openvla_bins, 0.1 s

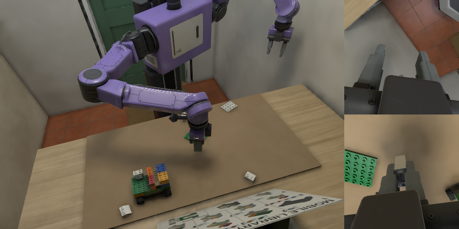R 100 118 807, 10 70 71, -18 71 -68, 15. L 504 -305 1039, 10 69 72, -84 -33 43, 48. Base. Camera 754, -10 -69 -71

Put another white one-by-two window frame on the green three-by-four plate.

111 128 112 129 122 123 0 128 128 128 128 128 128 132 128 128 128
